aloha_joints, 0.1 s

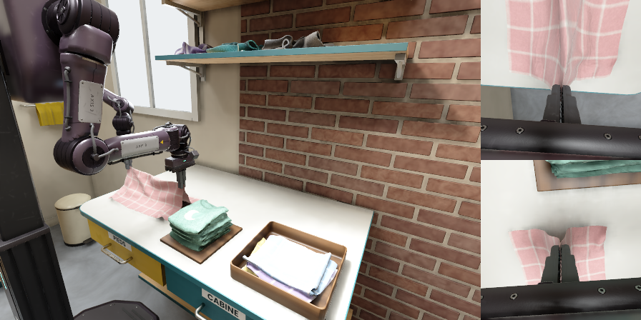R joints -17 2 -5 108 -17 -90 -68, 358 -174 123, 0 0 -100, -100 0 0, 2. L joints 64 46 -106 103 -59 -25 54, 358 187 123, 0 0 -100, -100 0 0, 2. Torso joints 943. Base. Camera -250 -861 530, 79 53 -32, 56 -83 1
[1.124, 0.797, -1.855, 1.804, -1.035, -0.441, 0.936, 0.02, -0.299, 0.028, -0.094, 1.877, -0.290, -1.570, -1.183, 0.02, 0.943, 0.000, 0.000, 0.000]

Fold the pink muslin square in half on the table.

[1.163, 0.834, -1.825, 1.900, -1.117, -0.436, 1.004, 0.00, -0.323, -0.002, -0.077, 1.977, -0.302, -1.654, -1.197, 0.00, 0.943, 0.000, 0.000, 0.000]
